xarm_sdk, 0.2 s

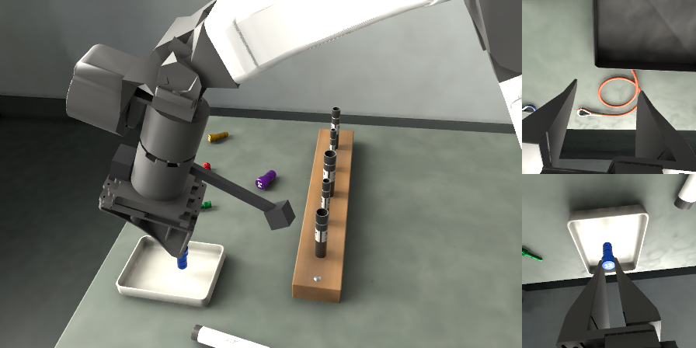R 494 -202 52, 37 10 -92, -27 96 -1, 14. L 307 294 122, -2 -3 -100, 5 100 -3, 75. Camera 246 113 469, 31 -71 -63, -93 -36 -5
right.set_servo_cartesian([494.0, -201.6, 52.4, -179.6, 22.4, -164.3])
right.set_gripper_position(164)
left.set_servo_cartesian([306.7, 293.7, 122.1, -178.4, -0.8, 177.1])
left.set_gripper_position(850)

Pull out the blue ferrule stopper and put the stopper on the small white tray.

right.set_servo_cartesian([495.0, -201.1, 43.0, -179.6, 22.3, -164.3])
right.set_gripper_position(51)
